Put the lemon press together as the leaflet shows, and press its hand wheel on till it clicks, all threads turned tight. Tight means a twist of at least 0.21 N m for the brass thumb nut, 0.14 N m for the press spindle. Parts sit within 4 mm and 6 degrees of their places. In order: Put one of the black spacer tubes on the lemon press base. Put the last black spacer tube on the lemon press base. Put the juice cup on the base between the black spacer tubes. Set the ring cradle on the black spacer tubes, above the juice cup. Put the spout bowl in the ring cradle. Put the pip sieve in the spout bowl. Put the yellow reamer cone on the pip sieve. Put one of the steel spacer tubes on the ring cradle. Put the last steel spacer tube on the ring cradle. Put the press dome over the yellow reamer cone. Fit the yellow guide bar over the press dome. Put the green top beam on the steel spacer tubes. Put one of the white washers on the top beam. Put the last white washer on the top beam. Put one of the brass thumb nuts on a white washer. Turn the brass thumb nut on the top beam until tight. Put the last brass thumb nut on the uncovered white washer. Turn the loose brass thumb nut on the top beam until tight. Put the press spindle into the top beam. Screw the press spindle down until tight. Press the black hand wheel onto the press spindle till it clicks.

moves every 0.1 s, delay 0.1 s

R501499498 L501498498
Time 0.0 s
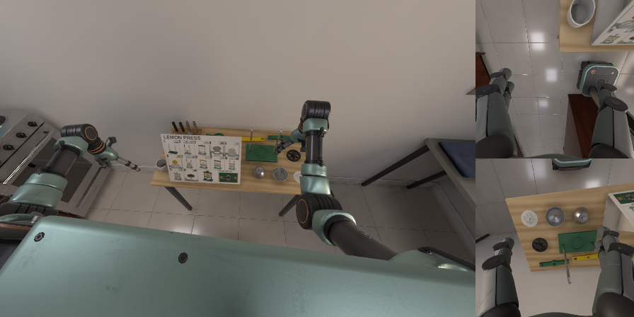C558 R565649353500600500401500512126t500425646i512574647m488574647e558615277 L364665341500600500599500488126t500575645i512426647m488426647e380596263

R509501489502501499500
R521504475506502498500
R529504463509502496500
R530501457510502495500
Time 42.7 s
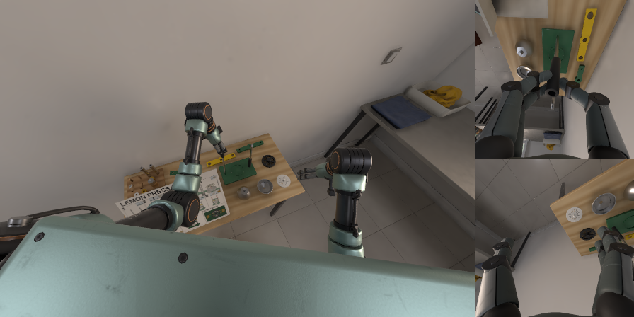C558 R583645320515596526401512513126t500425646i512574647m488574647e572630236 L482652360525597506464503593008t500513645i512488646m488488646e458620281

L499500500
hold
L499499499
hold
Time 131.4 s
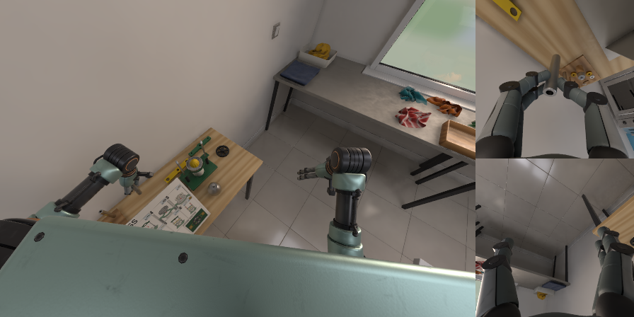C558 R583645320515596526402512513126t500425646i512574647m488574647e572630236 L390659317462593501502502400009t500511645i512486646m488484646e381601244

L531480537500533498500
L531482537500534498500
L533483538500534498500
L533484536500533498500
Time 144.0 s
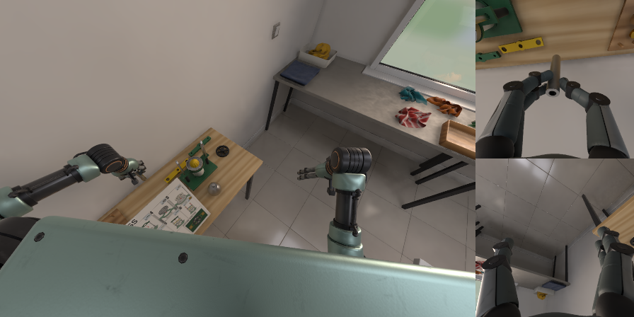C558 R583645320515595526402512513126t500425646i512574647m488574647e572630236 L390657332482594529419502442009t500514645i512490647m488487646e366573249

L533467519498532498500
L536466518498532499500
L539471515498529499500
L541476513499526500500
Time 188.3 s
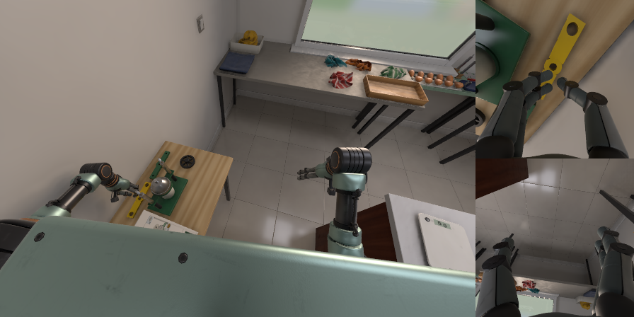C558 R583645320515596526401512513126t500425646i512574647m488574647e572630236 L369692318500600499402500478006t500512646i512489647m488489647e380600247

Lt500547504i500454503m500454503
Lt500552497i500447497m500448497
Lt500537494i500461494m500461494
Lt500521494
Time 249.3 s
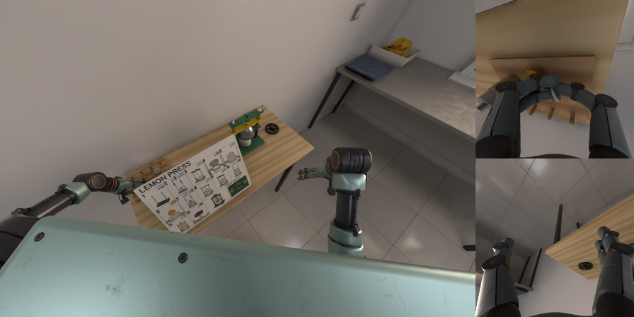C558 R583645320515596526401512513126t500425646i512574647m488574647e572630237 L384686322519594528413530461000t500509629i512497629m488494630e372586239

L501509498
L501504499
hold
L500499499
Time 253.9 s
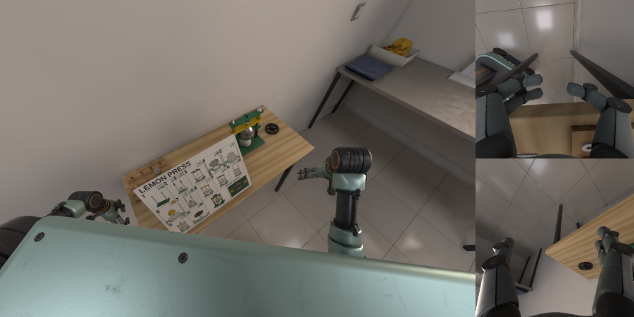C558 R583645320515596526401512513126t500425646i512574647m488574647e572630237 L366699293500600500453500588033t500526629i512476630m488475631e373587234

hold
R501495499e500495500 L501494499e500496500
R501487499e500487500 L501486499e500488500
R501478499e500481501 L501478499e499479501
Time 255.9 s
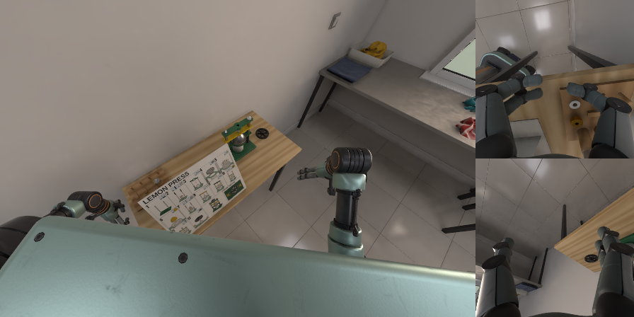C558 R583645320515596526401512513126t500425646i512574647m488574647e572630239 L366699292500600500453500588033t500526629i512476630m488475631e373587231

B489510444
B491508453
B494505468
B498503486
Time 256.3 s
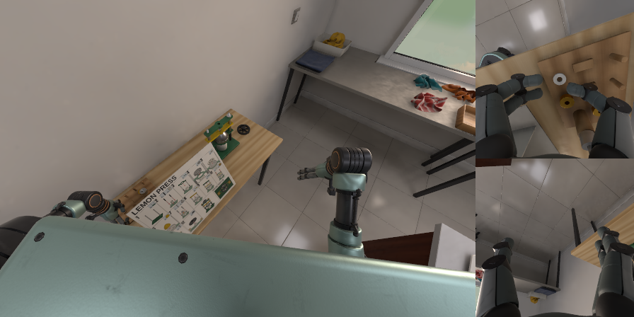C558 R584645321515595526401512513126t500425646i512574647m488574647e573630238 L366699293500600500453500588033t500526629i512476630m488475631e373587234

hold
hold
hold
hold
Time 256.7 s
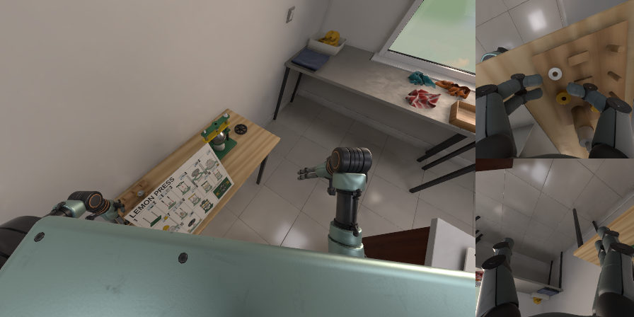C558 R583645320515596526401512513126t500425646i512574647m488574647e572629236 L366699293500600500453500588033t500526629i512476630m488475631e372587234

hold
L500498498
L500498499
L500498500
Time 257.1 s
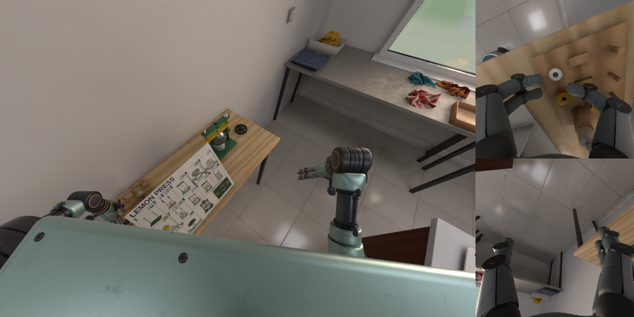C558 R583645320515595526402512513126t500425646i512574647m488574647e572630237 L366698293500600500453500588033t500526629i512476630m488475631e372587234

hold
hold
hold
L500511499
L501522499
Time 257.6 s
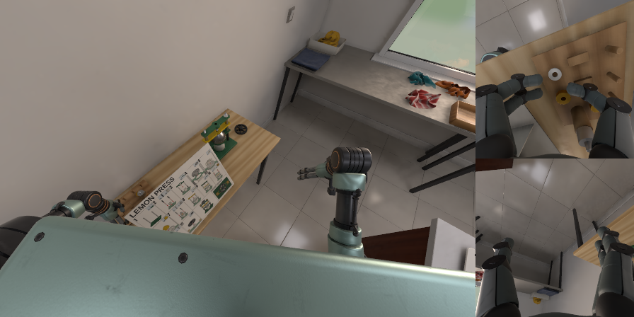C558 R583645320515596526401512513126t500425646i512574647m488574647e572630237 L366698293500600500453500588033t500526629i512476630m488475631e372586234

L502522499501500500500
L501517499
L501509499
L501502499
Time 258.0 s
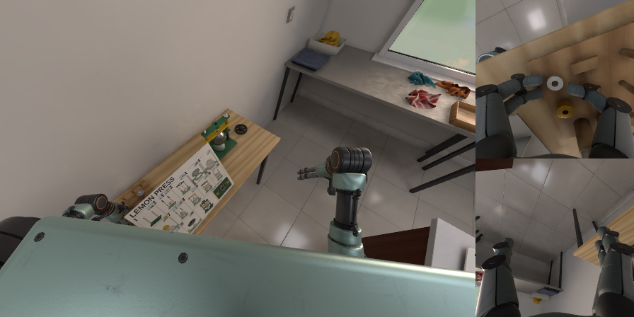C558 R583645320515596526401512513126t500425646i512574647m488574647e572630237 L366708293500600500453500588033t500526629i512476630m488475631e379598233

L501499499
hold
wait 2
Lt500493500i500504500m500505500
L501500500
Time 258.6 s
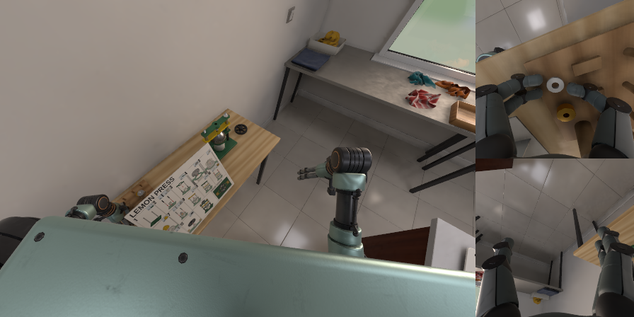C558 R583645320515596526401512513126t500425646i512574647m488574647e572630237 L366708293500600500453500588033t500526629i512476630m488475631e380599233

Li500504501m500505500
Li500504501m500505500
Li500505500m500505500
Lt500499500i500505500m500505500
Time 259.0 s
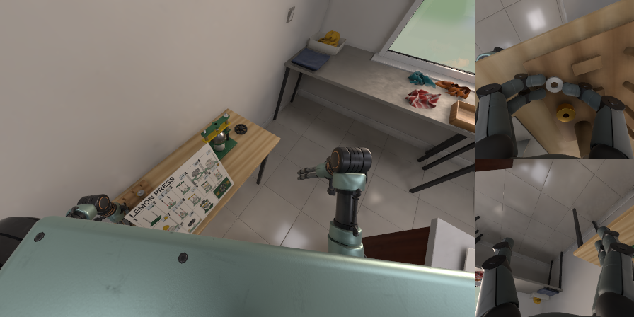C558 R583645320515596526401512513126t500425646i512574647m488574647e572630237 L366709293500600500453500588022t500519629i512480631m488481631e380599234

Lt500498500i500505500m500505500
Lt500497500i500505500m500505500
Lt500502500i500500499m500505500
Lt500499499i500502499m500501499
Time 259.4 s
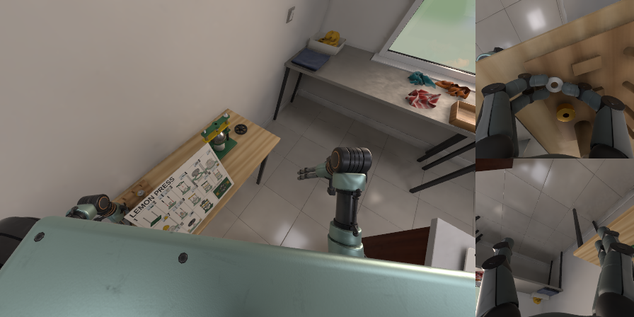C558 R583645320515596526401512513126t500425646i512574647m488574647e572630237 L366709293500600500453500588017t500518630i512484631m488486631e380599234

L500499499t500497498i500503498m500502498
L500496499t500497498i500502499m500500498
L502491500t500496498i500503499m500502499
L509481506
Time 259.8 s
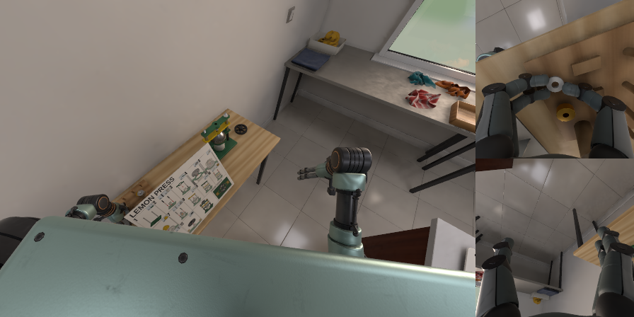C558 R583645320515596526401512513126t500425646i512574647m488574647e572630237 L366708293500600500453500588017t500519630i512484631m488486631e380598233

L516473514
L523469521
L528466526
L530466528
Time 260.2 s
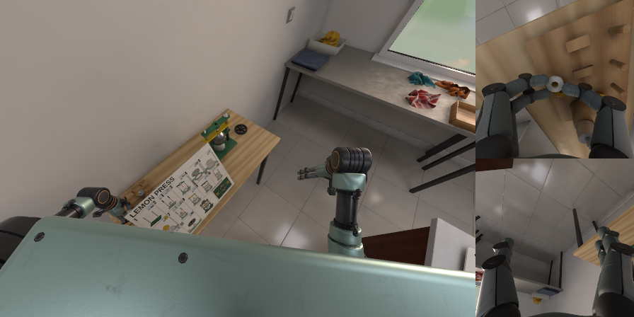C558 R583645320515595526402512513126t500425646i512574647m488574647e572630237 L372698299500600501453499588017t500519629i512484631m488486631e375592235

L529468528500500501500
L530467530501500501500
L530468529
L530470529
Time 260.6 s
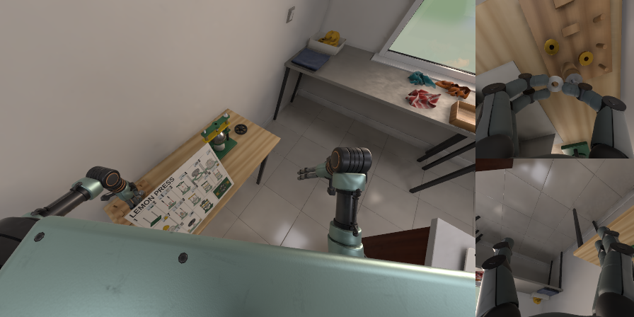C558 R583645320515596526402512513126t500425646i512574647m488574647e572630237 L385684312499600501453498588016t500519629i512484631m488486631e374591240

L530471530501500500500i500504498
L531474532
L532476534
L532479534
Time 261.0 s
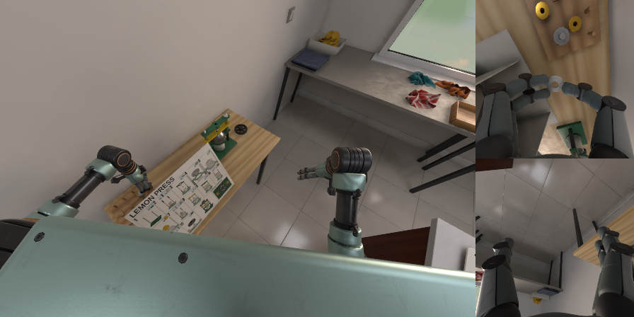C558 R583645320515595526402512513126t500425646i512574647m488574647e572630237 L398672326499600502452498588016t500519629i512484631m488486631e382602248

L534481534501500501500
L535482534
L535483534
L536483534501500500500t500497499
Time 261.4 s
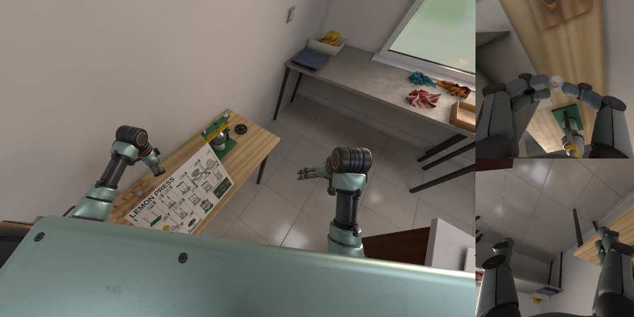C558 R583645320515596526402512513126t500425646i512574647m488574647e572630236 L412663341498600503452497588016t500519629i512484631m488487631e400616262

L537483534m500501499
L535484532501500501500
L535484532
L536483532501500501500
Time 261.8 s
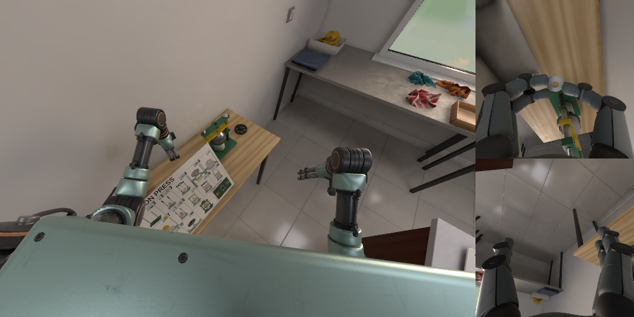C558 R583645320515596526402512513126t500425646i512574647m488574647e572630236 L427656357498600504452496588016t500519630i512484631m488487630e421619278

L536484532
L537485532
L537486533502500500500
L535489532
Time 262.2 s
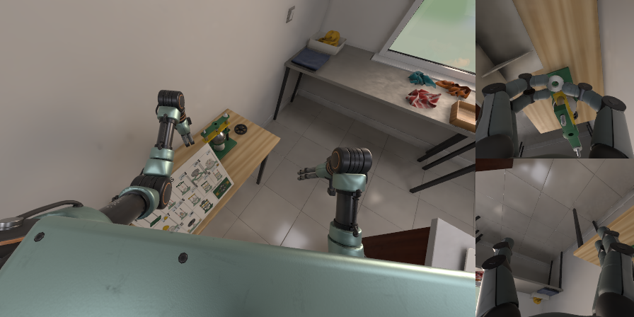C558 R583645320515596526402512513126t500425646i512574647m488574647e572630236 L443650372497600504452495588016t500519630i512484631m488487630e439614293

L532493528
L525499521t500496498
L515505513
L507504506501500500500t500495498i500505498m500502500
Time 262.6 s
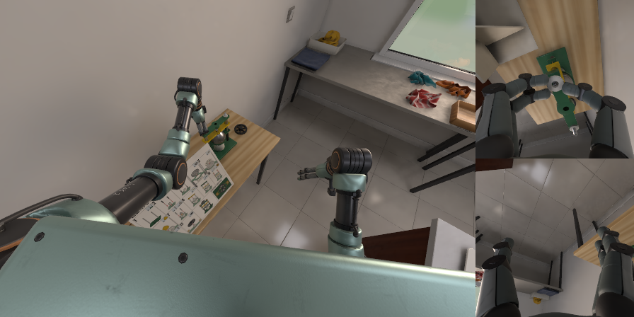C558 R583645320515596526401512513126t500425646i512574647m488574647e572630236 L457647384497600505452494588016t500519630i512484631m488487630e449604303

hold
L499499498
Lt500496498m500502499
hold
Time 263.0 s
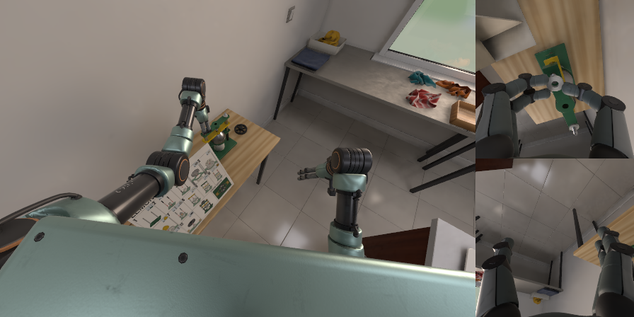C558 R583645320515596526401512513126t500425646i512574647m488574647e572630236 L459649386497600505452494588016t500518630i512484631m488487631e451602305

hold
hold
L500500499500500499500
L500501498
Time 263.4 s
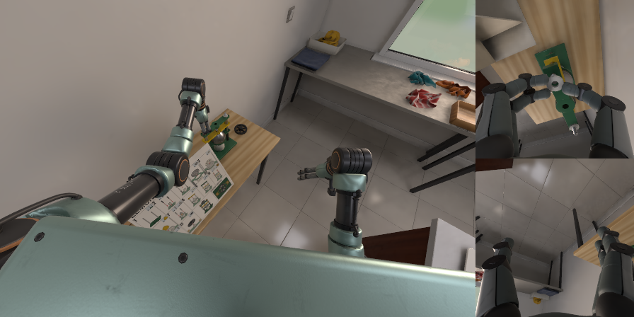C558 R583645320514596526401512513126t500425646i512574647m488574647e572630236 L459649386497600506452494588016t500519630i512484631m488487631e451602304

L499502498500500499500
L500503499
L500504499
L500504499
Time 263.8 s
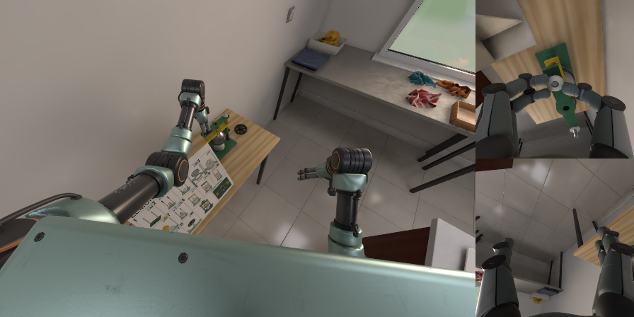C558 R583645320515596526401512513126t500425646i512574647m488574647e572630236 L459650386498600505452495588016t500519630i512484631m488487631e450603304

L500504498
L500504498
L500504499
L500504499
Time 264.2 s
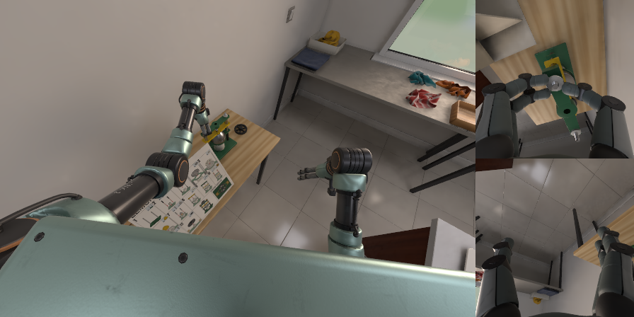C558 R583645320515596526401512513126t500425646i512574647m488574647e572630236 L459653386498600505452495588016t500519630i512484631m488487631e450603304

L500503499
L500503498
L499504498
L499503499
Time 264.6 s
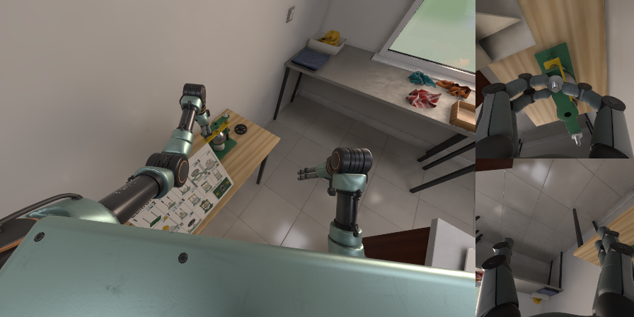C558 R583645320515596526401512513126t500425646i512574647m488574647e572630236 L459655386498600505452495588016t500519630i512484631m488487631e450603304

L500499499
hold
hold
hold
hold
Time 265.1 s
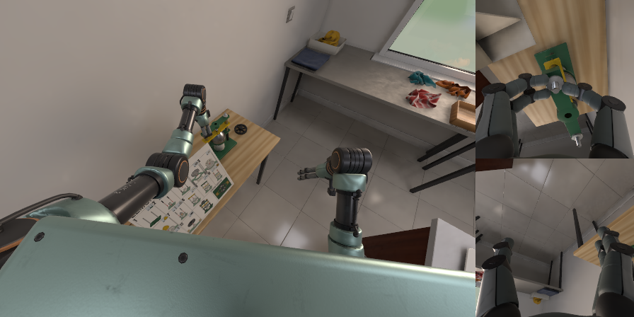C558 R583645320515596526401512513126t500425646i512574647m488574647e572630236 L459655386498600505452495588016t500519630i512484631m488487631e450603304

hold
Lm500501500
L499498499t500498499i500502499
Lt500501500i500499500m500499500
Lt500502500i500498500m500498500
Lt500504500i500497500m500496500
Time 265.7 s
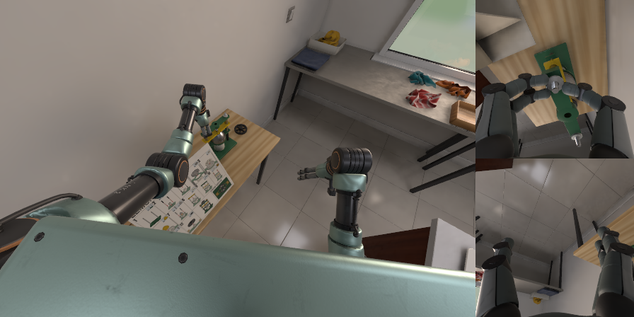C558 R583645320515596526401512513126t500425646i512574647m488574647e572630236 L459655386498600505452495588017t500519630i512484631m488487631e450603304

Lt500506500i500493500m500490500
Lt500504500m500492500
Li500496500
hold
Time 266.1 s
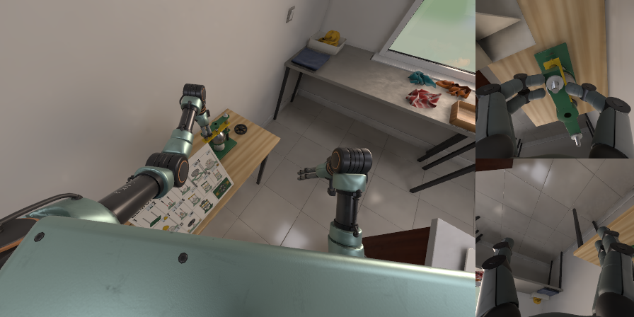C558 R583645320515596526401512513126t500425646i512574647m488574647e572630236 L459655386498600505452494588029t500524630i512478631m488479631e450603304

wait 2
L500498499
L500497499
L500489498
L500479498
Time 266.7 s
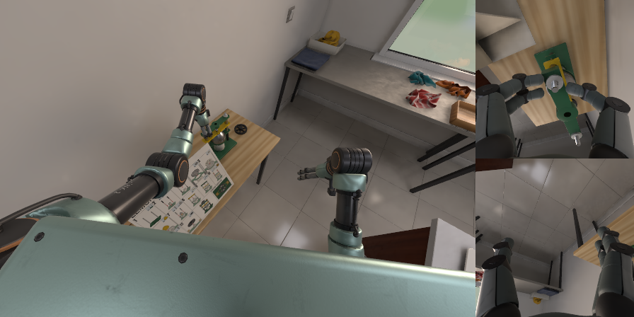C558 R583645320515596526401512513126t500425646i512574647m488574647e572630236 L459654386498600505452495588030t500524630i512477631m488477631e450603304

L495481494500499500500
L488493488499496500500
L478505479499492500500
L469511472500487500500
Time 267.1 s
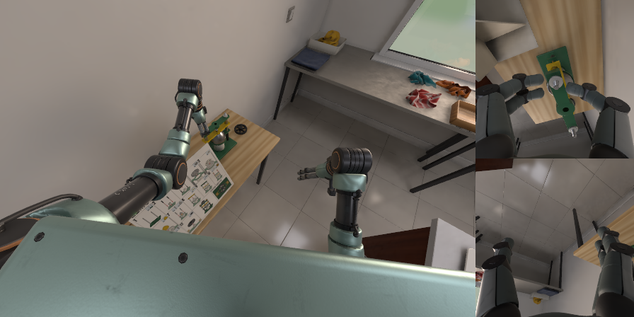C558 R583645320514596526401511513126t500425646i512574647m488574647e572630236 L456649383498600505449495586030t500524630i512477631m488477631e449604303

L463515467500483500500
L463516466499481499500
L463517466499480499500
L463518466499479500500
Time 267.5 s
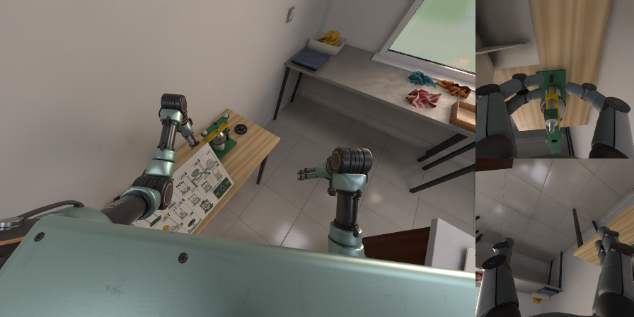C558 R583645320514596526401511513126t500425646i512574647m488574647e572630236 L440656369498600504428496569030t500524630i512477631m488477631e438615291

L464518467499480500500
L465518467499483499500
L463518466499486499500
L463517468499491500500
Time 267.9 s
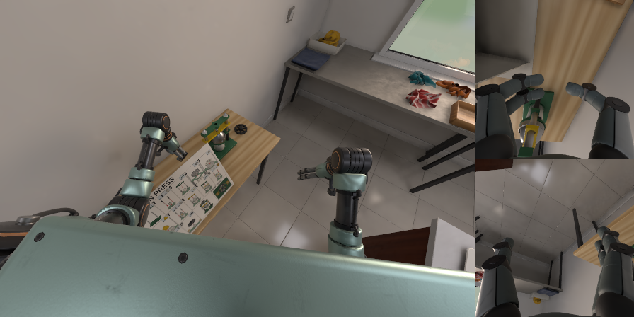C558 R583645320514596526401511513126t500425646i512574647m488574647e572629236 L424664354498600502412497547030t500524630i512477631m488477631e421620277

L468515471500495500500
L475512477
L486507486
L495502494
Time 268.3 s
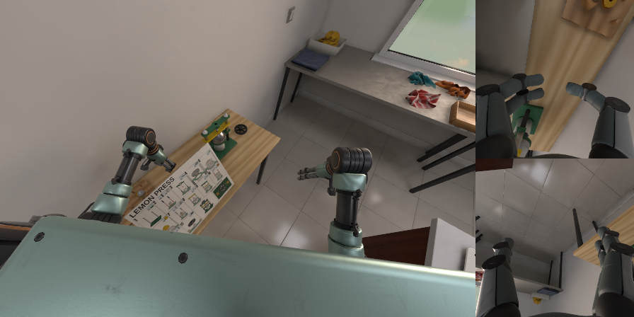C558 R583645320515595526401512513126t500425646i512574647m488574647e573630236 L412670343497600502409497540030t500524630i512477631m488477631e406618264

hold
hold
hold
B504497502
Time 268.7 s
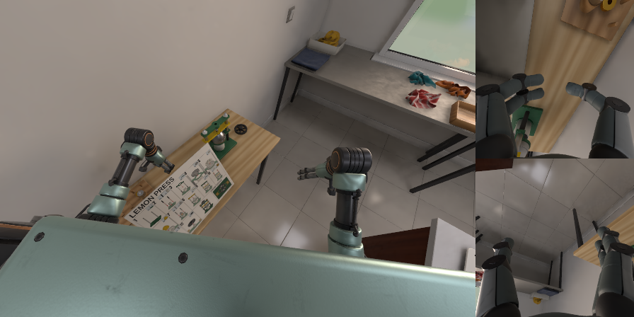C558 R583645320515596526401512513126t500425646i512574647m488574647e572629236 L411671343498600502409497541030t500524630i512477631m488477631e404618263

B513491506
B525482511
B535475516
B543469520
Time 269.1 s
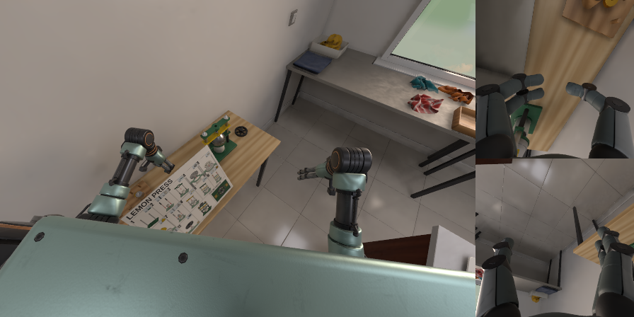C558 R584644321515595526402512513126t500425646i512574647m488574647e573630237 L412671344498600502409497541030t500524630i512477631m488477631e405618264

B547467522
B548466522
B546468522
B541472519
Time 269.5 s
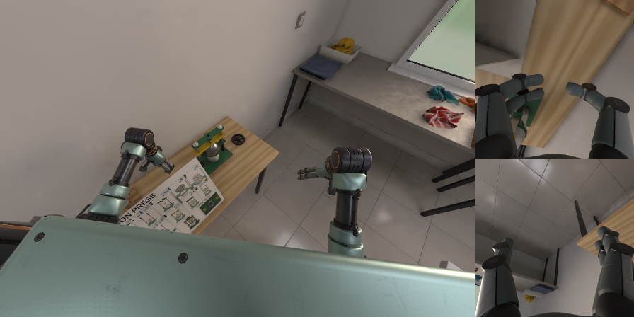C558 R583646320514596526401511513126t500425646i512574647m488574647e569629233 L411671343497600502409497541030t500524630i512477631m488477631e402618261

B531478515
B521485510
B509493505
hold
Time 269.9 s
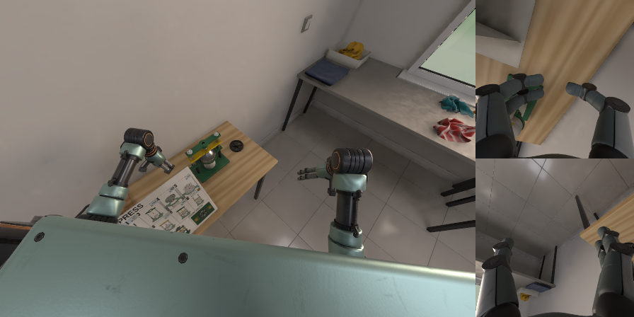C558 R583646319514596525401511513126t500425646i512574647m488574647e570629233 L410671342497600501409497541030t500524630i512477631m488477631e402618260

hold
hold
hold
L503500503
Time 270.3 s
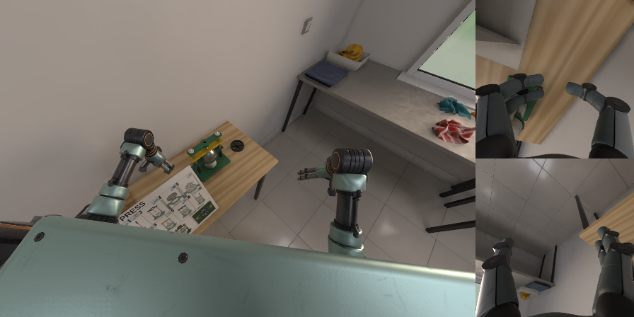C558 R584645320515595526402512513126t500425646i512574647m488574647e573630237 L411671343498600502409497541030t500524630i512477631m488477631e405618264

hold
hold
hold
hold
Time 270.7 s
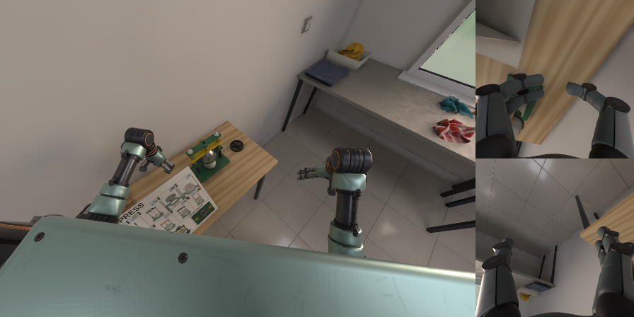C558 R583645320514596526401512513126t500425646i512574647m488574647e572629236 L411671343497600502409497541030t500524630i512477631m488477631e404618262

L485503484500497500500t500501500i500498500m500498500
L470509471500494500500t500506500i500494500m500494500
L463511463500491499500
L463512459500489499500
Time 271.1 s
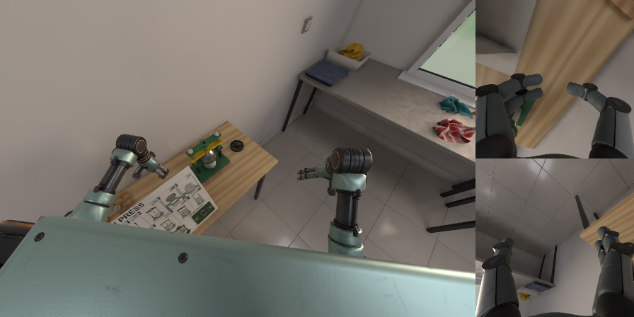C558 R583645320514596526401511513126t500425646i512574647m488574647e572629236 L403673335497600501406497535036t500527630i512474631m488474631e396614256

L465513458500488499500
L468513457500488499500
L469514457500487500500
L470514457500486500500
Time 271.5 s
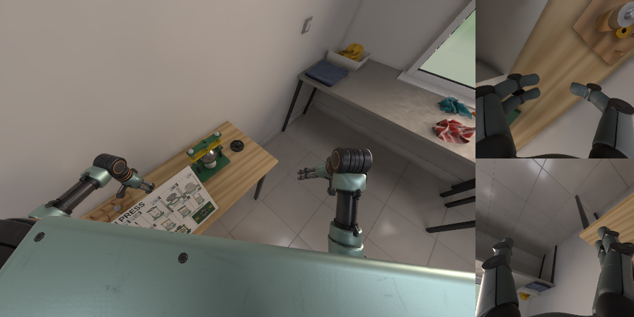C558 R583645320515596526401512513126t500425646i512574647m488574647e573630237 L388680317498600501402498517042t500530630i512471631m488472631e378597244

L470514458500486499500
L467515458500486499500
L464515461500486499500
L462514465500488499500
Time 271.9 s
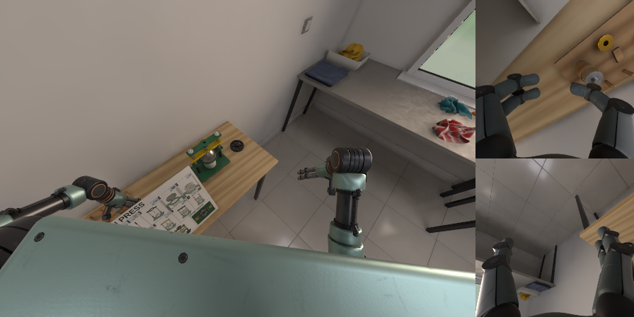C558 R583645320515596526401512513126t500425646i512574647m488574647e572630237 L374687298499600500400499496042t500531630i512471631m488472631e367575241

L458514471500489499500
L456514477500490500500
L464515485500493500500
L474515491500496500500
